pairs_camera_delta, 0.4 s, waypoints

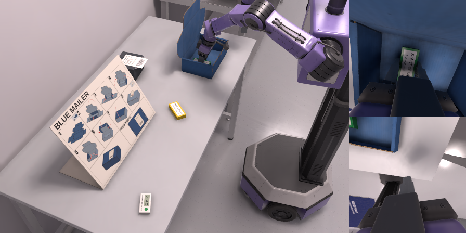R 346 -432 1729, 0 70 72, 5 -72 70, 0. L 133 -269 1713, -18 62 76, 41 -66 63, 43. Base. Camera 1060, 0 -70 -72

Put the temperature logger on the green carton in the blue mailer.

R: position x=+0 y=+0 z=+0 rotation rx=+0.0 ry=+0.1 rz=+0.1 | L: position x=+0 y=-11 z=-11 grip=+12 | base forward=+0 left=+0 turn_left=+0.0
